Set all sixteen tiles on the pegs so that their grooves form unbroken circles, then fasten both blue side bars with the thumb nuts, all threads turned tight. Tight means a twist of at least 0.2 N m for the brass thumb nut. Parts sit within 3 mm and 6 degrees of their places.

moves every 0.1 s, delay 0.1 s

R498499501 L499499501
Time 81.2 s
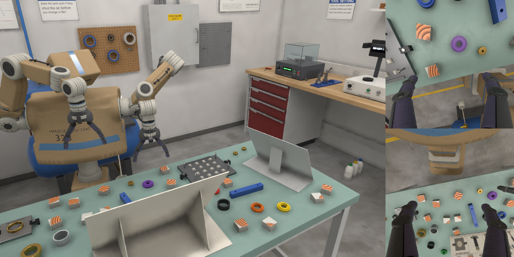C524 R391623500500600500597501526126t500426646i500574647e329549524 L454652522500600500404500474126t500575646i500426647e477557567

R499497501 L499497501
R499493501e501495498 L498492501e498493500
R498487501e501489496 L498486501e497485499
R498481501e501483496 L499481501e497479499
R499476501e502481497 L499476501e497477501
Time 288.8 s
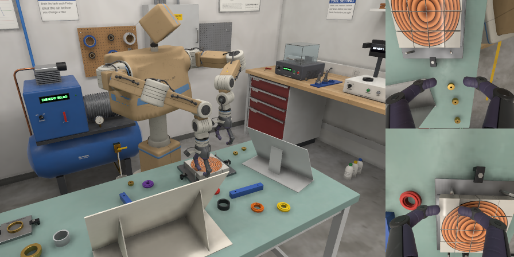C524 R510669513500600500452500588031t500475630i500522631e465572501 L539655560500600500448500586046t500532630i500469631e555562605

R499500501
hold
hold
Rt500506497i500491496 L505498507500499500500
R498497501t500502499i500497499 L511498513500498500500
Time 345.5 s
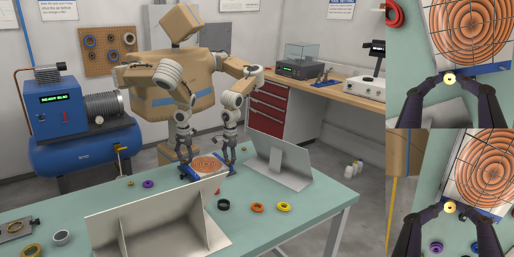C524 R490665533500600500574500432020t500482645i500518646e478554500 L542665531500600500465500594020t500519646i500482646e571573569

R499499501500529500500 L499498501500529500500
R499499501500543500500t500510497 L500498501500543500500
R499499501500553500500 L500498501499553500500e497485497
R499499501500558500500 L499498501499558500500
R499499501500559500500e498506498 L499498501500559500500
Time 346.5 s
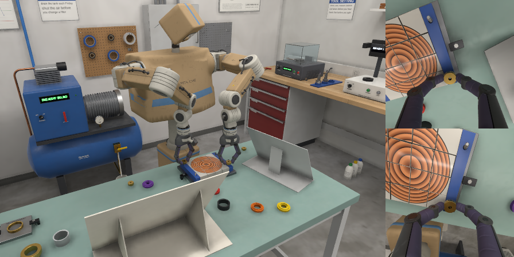C524 R490665533500600500411500453019t500482646i500518646e475560495 L542665531500600500600500502020t500519646i500482646e567561567

R499499502500559500500 L499498501500558500500e501503500
R499498502500559500500 L499498500500558500500e501502500
R499499502500558500500 L499498500500558500500e498499499
R499499502500559500500 L499498501500560500500e500500500
R499499502500558500500 L499498501500559500500e502503500
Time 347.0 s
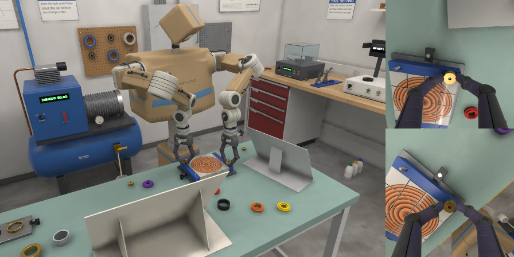C524 R490665533500600500418500557020t500481646i500518646e474563494 L542665531500600500547500412020t500519646i500482646e567561567

R500498502500559501500 L498498501500559500500
R500499502500560501500 L498498501500559500500e499499499
R499499502500561500500 L498498501500560500500e502503500
R500498502500560499500 L499498501500560501500e503504501
R500498502500560500500 L499498501500561501500
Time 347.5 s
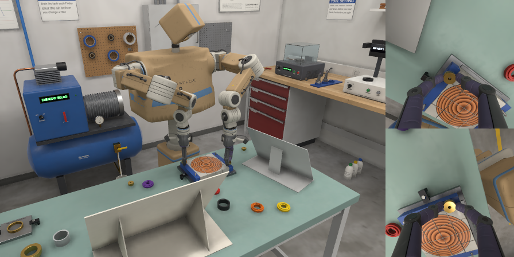C524 R490665533500600500514500599020t500481646i500518646e472567493 L542665531500600500444500417020t500519646i500482646e567562567

R500499501500560500500 L498498501500560500500e498499499
R500499501500559500500 L498498501500559500500e499502499
R500498501500560500500 L499498501500560500500e502503500
R499498501500556500500 L499498502500556500500
R499499501500552500500 L499498502500552500500e496495499
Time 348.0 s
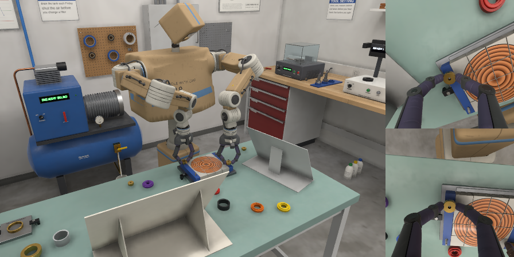C524 R490665533500600500597500524020t500481646i500518646e471570492 L542665531501600500402501522020t500518646i500481646e566561567

R499499501500544500500 L499498501500544500500
R499498501500530500500 L499498501500530500500
R499498501500516499500 L500498502500516500500
R499499501500506499500
hold
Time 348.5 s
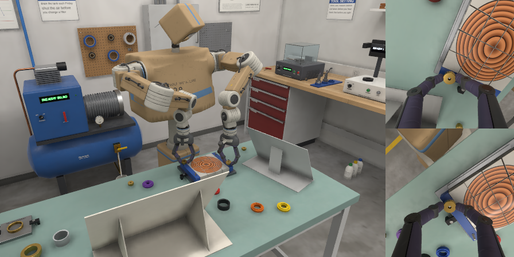C524 R490665533500600500599500486020t500481646i500518646e470572491 L542665531501600500418500557020t500518646i500481646e565558566

L499498501500500500500
hold
Rt500508497i500489497 Lt500492497i500512496
R499498501t500503499i500496499 L499497501t500497499i500504499
R499497501t500499500i500501500 Lt500501500i500499500
Rt500497500i500503500 L500497501t500503500i500497500
R500498501500498500500t500495500i500504500 L500497501500498500500t500505500i500496500
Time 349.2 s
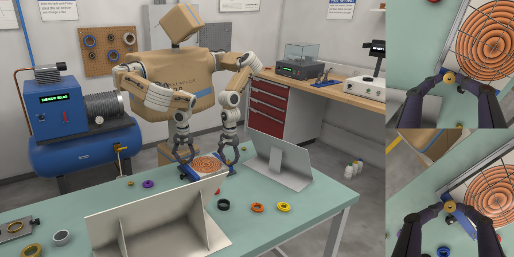C524 R490665533500600500599500486024t500480646i500521647e470572491 L542665531501600500418500557024t500520646i500479647e565558566

R500499501500486500500i500503499 L500498501500486500500
R500499501499471500500t500497500e503494502 L500499501500471500500t500503500
R500499501499457500500i500501500 L500499501500456500500
R500498502500447500500i500501501 L500499502500446500500t500501500
R499499502500443500500 L499499502499443500500
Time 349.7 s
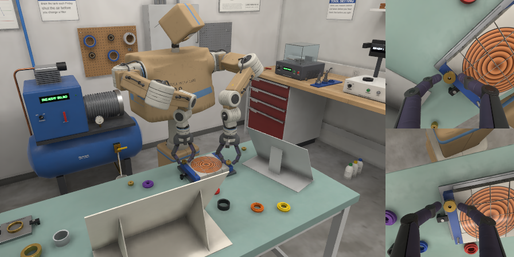C524 R490665533500600500590500544031t500475646i500524646e471570492 L542665531500600500400500500032t500524646i500476647e567562567

R499499501500440500500i500501500e501493501 L499499502499441500500
R500499501500440500500 L500499501500441500500
R500499501500440500500 L500499501500441500500
R499499501500440500500 L499500501500440500500
R499498501499440500500e502492502 L499499501500440499500
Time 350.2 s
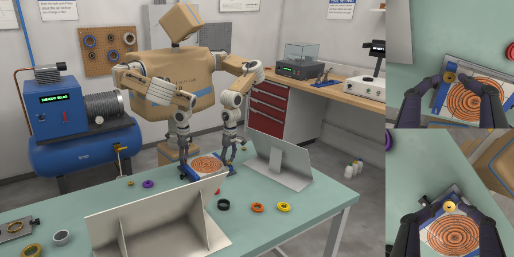C524 R490665533500600500501500600032t500475646i500525646e472567493 L542665531500600500455500411032t500525646i500476647e571570569

R499499501500441500500 L500499502500441499500e499506499
R500499501500441500500 L500499502500441500500e499499499
R500498501500441499500 L499498501500441500500e498499499
R499499501500441499500 L499499501500441500500e499502500
R499499501500441500500 L500499501500441500500e499498500
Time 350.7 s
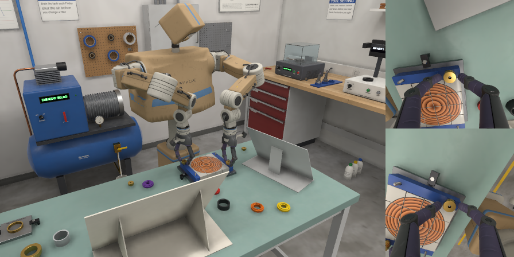C524 R490665533500600500411500546032t500475646i500525646e473563494 L542665531500600500559500419032t500525646i500476647e571571569

R500499501499441500500 L500499501500441500500e499499500
R500498502500440499500 L499498501500440500500e499501500
R499499501500441500500 L499499502500441500500e500502501
R499499501500441500500 L500499502500441500500e500501500
R500499501500440500500 L500499501500440500500e499498500
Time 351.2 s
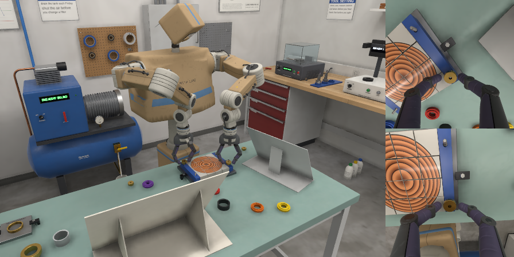C524 R490665533500600500419500442032t500475646i500525646e475560496 L542665531500600500599500515032t500525646i500476647e571571569

R499499501500441500500 L500499501500440500500e500500501
R499499501500442499500 L499499501500442500500e500502501
R500499501500440499500 L499499501500440500500e499500500
R500498501500441500500 L499498501500441500500e498499498
R499498501500444500500 L500498501500444500500e500501500
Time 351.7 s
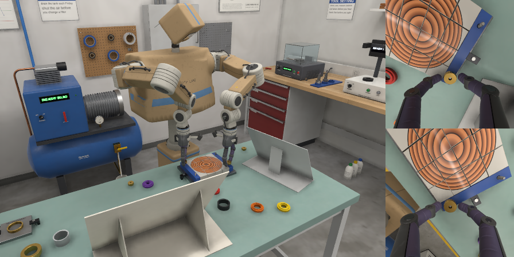C524 R490665533500600500514500401032t500475646i500525646e477556498 L542665531500600500532499595032t500525646i500476647e571571569

R499499501500446500500 L500499501499447500500
R500499501500458500500 L500499502499458500500
R500499501500470500500 L499499502500469500500
R500499501500484500500 L499499501500484500500
R499499501500494500500
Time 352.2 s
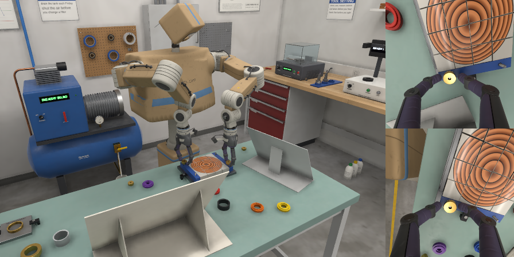C524 R490665533500600500574500433032t500475646i500525646e478555499 L542665531500600500464500593032t500525646i500476647e572575569

hold
L499498502500500500500
hold
L500499501
hold
Rt500505500i500495500 Lt500495500i500506499
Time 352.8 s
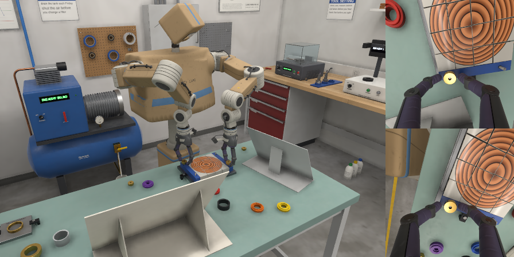C524 R490665533500600500574500433032t500475646i500525646e478555499 L542665531500600500463500593032t500525646i500476647e572575569

hold
Rt500505500i500495500 Lt500495500i500506500
Rt500505500i500495500 Lt500495500i500505500
Rt500505500i500501500 Lt500497499i500504499
Rt500502499i500495499 Lt500494497i500510496
Rt500506497i500489496 Lt500490496i500516493
Rt500509496i500482494
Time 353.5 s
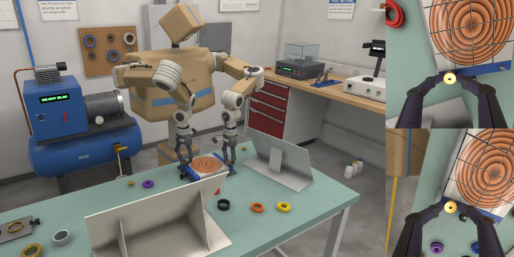C524 R490665533500600500574500433021t500482646i500520647e478555499 L542665531500600500464500593021t500519646i500482646e572575569

R500499501500503500500t500510496 L499498501500502500500t500489496i500516494
R499498501500514500500t500511496e499499500 L499498502500514500500
R499498501500529500500 L499498502500529500500e498492498
R499499501500543500500i500484494 L500498501500544500500
R499499501500553500500 L500498501500553500500
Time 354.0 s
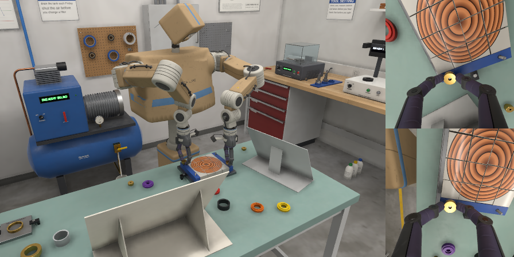C524 R490665533500600500543500410020t500482646i500519646e477555499 L542665531500600500503500600020t500519645i500482646e571572569

R499498501500557500500 L500498501500557500500e495486497
R499498501500559500500 L500498501500558500500
R499499501500559500500 L500498501499558500500
R499499501500560501500e497505497 L499498501499560500500e493485497
R499498501500559501500 L499498500500560500500
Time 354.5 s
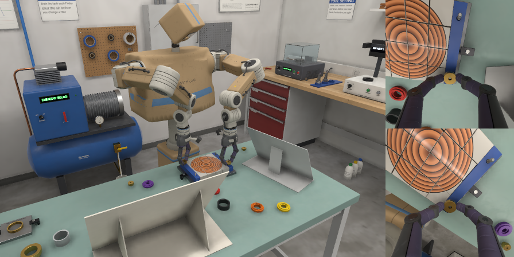C524 R490665533500600500440500420020t500482646i500519646e475559496 L542665531500600500589500545020t500519646i500482646e569565568

R499498502500559500500 L499498500500560500500
R499499502500559500500 L499498500500559500500e497496499
R499498502500560500500 L499498501500559500500e500500500
R499498502500558500500 L499498501500558500500e499500499
R499498502500560500500 L499498501500560500500e499499499
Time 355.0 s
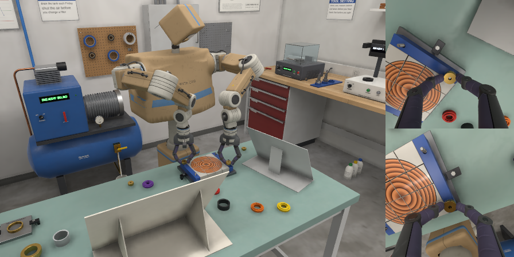C524 R490665533500600500401500516020t500482646i500519646e474562494 L542665531500600500581500441020t500519645i500482646e567561567

R499499502500560500500 L499498500499560500500e500500500
R499498502500559500500 L498498501499558500500e499501500
R499498502500560501500 L498498501500560500500e499501499
R500498502500560500500 L498498501500561500500e498500499
R500498502500559500500 L498498501500560500500e500502500
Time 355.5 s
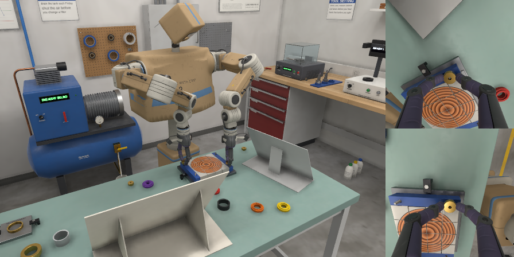C524 R490665533500600500471500596020t500482646i500518646e473566493 L542665531500600500483500401020t500519645i500482646e567561567

R499498502500559500500 L498498501500559500500e501502500
R500498502500560500500 L499497501500560500500e500501500
R500498502500560500500 L499498501500559500500e498499499
R500498502500559500500 L498498502500559500500e501501500
R500498501500559500500 L498498502500560501500e500500500
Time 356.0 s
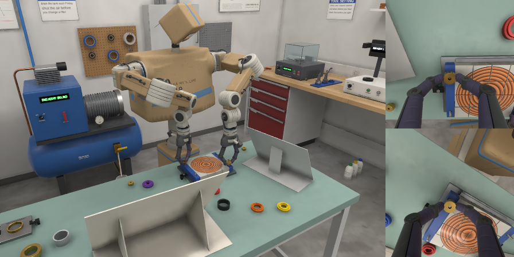C524 R490665533500600500572501570020t500482646i500518646e472569492 L542665531501600500405501470020t500519645i500481646e566561567

R500498501500557500500 L499498502500557501500e499500500
R500498501500554499500 L499498501500553500500e500500500
R500498501500543499500 L499498502500543500500
R500498501500531500500 L499497502500532500500
R500498501500517500500 L499498502500517500500
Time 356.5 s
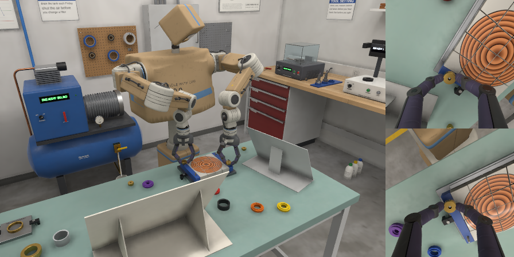C524 R490665533500600500600500491020t500482646i500518646e470572491 L542665531500600500415500553020t500518645i500481646e566560567

hold
L500498502
hold
Rt500509497i500489496 Lt500493498i500513496
Rt500503499i500496499 L500497501t500498500i500504499
R500497501t500499500i500501500 Lt500501500i500499500
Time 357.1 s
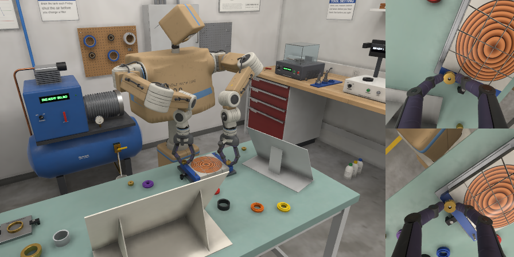C524 R490665533500600500599500486020t500481646i500518646e470572491 L542665531500600500418500557021t500518646i500481647e565560567

Rt500497500i500503500 L500497502t500503500i500497500
R499498501500498500500t500495500i500505500 L500498502500497500500t500504499i500496499
R499498501500486500500e501496502 L500498501500486500500
R499499501500472500500 L500499501500472500500t500502500i500498500
R500499501500458500500 L500499501500458500500
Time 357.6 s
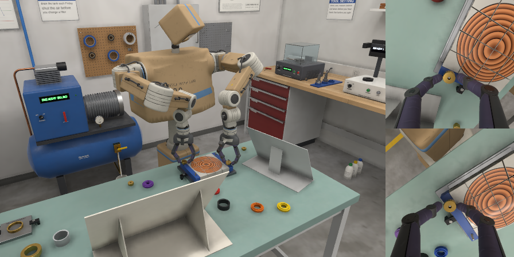C524 R490664533500600500600500501031t500476646i500523647e470571491 L542664531500600500410500544030t500523645i500477646e566560567

R500499502500448500500 L500500502500448500500t500501501
R499499501499443500500e503493502 L500499501500443500500t500501500
R499499501499441500500 L500499501500442500500t500501500
R500498502500441500500 L499499502500441499500
R499499501500442500500e502492501 L499499501500442499500
